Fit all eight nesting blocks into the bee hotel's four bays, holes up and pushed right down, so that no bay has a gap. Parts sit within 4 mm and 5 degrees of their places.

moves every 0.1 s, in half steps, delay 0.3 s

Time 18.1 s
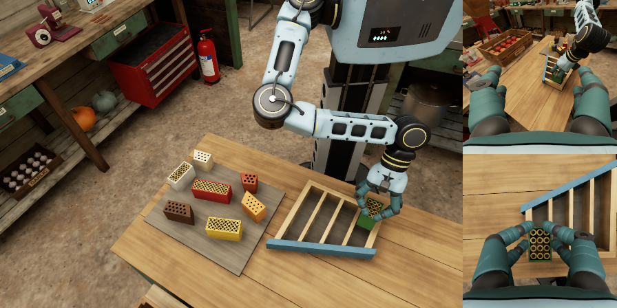C549 R568674341473588462418500557010t519484628i519511627m481526631r481475631e511615384 L624619324407536496501512599112t519566631i519434631m481434631r481566631e693627396

R501538504
R501538504500500500500
R501532504
R500522504
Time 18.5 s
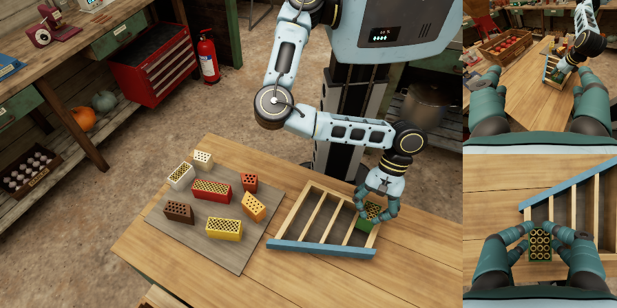C549 R568679341472588462418499558010t519484628i519511627m481526631r481475631e511616385 L624619324407536496501512599112t519566631i519434631m481434631r481566631e693627396

R499510503500500500500
hold
hold
hold
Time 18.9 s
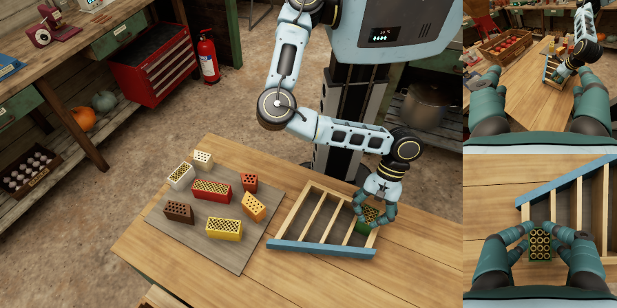C549 R569684341472588462418499558010t519484628i519511627m481526631r481475631e513619385 L624619324407536496501512599112t519566631i519434631m481434631r481566631e693627396

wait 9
Rt500499501i500502501m500485496r500514496
Rt500494502i500508503m500492498r500507498
Rt500488503i500516504m500501500r500499500
Rt500487502i500518504m500505500r500495500
Rm500505500r500495500
Rm500505500r500495500
